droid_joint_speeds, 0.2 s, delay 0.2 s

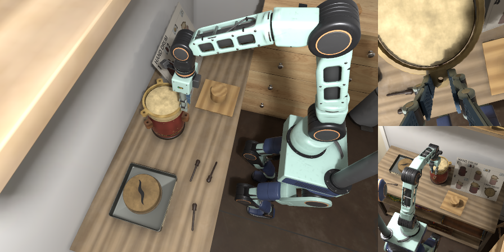R joints -3 18 -2 97 1 64 2, 512 11 227, 2 1 -100, -3 -100 -1, 25. Torso joints 281. Base. Camera 344 481 950, 15 -46 -88, -96 -28 -2

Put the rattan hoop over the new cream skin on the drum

[0.00, 0.03, 0.00, 0.03, 0.00, -0.06, 0.00, 1.00, 0.000, 0.000, 0.000, 0.00]
